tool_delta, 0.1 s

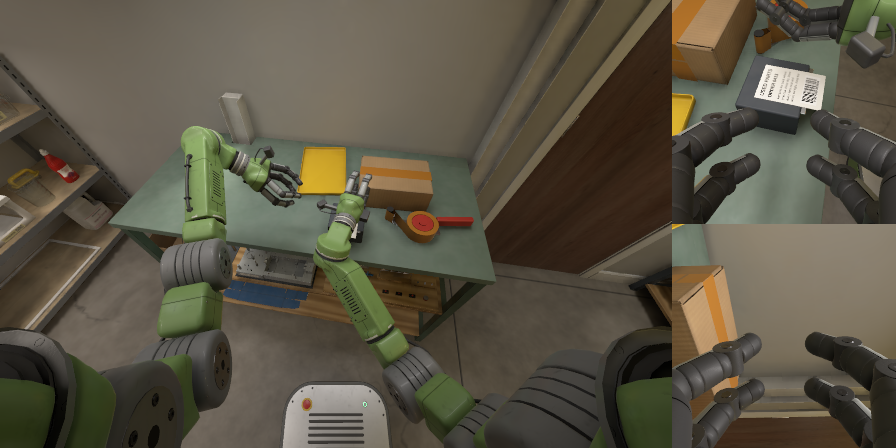R 78 498 539, 34 0 94, 0 -100 0, 29, tips 19 -23 147, 18 23 147, -18 22 146, -18 -23 146. L -122 511 515, 77 64 3, 4 0 -100, 35, tips 18 25 147, 18 -26 147, -18 -25 146, -18 25 146. Base. Head 0 52. Camera 1582, 0 79 61, 100 0 0

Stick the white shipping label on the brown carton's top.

R499500502500500500501i500501499m500500500r500499500 L500499501500500500501t500501500i500500500m500499500r500501500 B445485535 E499500
